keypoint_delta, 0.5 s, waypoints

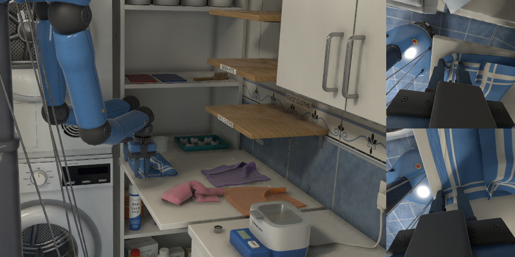R -171 661 1866, -3 100 8, 94 0 33, 26. L -234 664 2056, 0 100 1, 94 -1 33, 25. Base. Camera 677, 1 25 97, 100 -3 0

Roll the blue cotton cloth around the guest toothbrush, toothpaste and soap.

R505502502510500503490500496 L505503502489500496509500502 B500500500
